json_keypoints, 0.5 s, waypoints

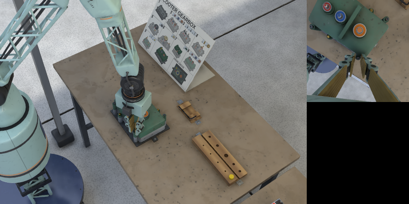R 463 -311 108, -1 0 -100, 46 -89 -1, 19. Camera 6 -1146 1547, 33 50 -80, 84 -55 0
{"arm": {"points": [464.5, -311.3, 227.6, 454.5, -293.3, 107.8, 472.4, -328.2, 107.5]}}

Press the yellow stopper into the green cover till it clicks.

{"arm": {"points": [485.9, -346.9, 253.0, 471.3, -319.6, 133.2, 499.1, -373.3, 132.8]}}
